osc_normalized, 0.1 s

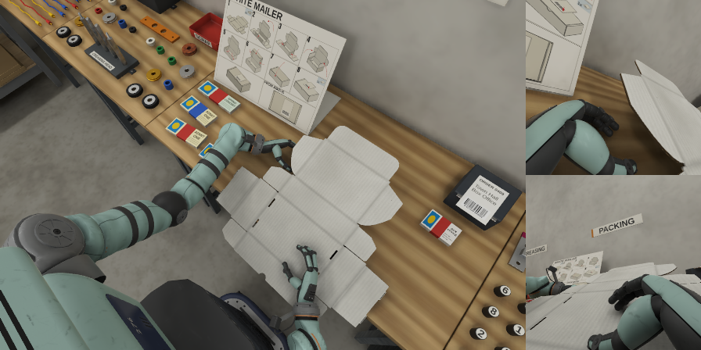R 381 -16 863, 29 88 -37, 87 -8 49, 48, tips 14 9 104, 18 70 105, 3 70 105. L 595 159 872, -12 -95 -28, -99 8 13, 43, tips 13 -11 104, 18 -67 105, 4 -68 106. Base. Camera 238 -137 1678, 29 38 -88, 69 -72 -8

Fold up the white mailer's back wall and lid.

[0.000, 0.000, 0.000, 0.000, 0.000, 0.000, -0.22, -0.001, -0.006, 0.000, 0.000, 0.000, 0.000, 0.000, 0.000, 0.000, 0.005, -0.096, -0.001, 0.000, 0.000, 0.000, -0.08, 0.000, 0.000, 0.000, 0.000, 0.000, 0.000, 0.000, 0.000, 0.000, 0.000, 0.000, 0.000]
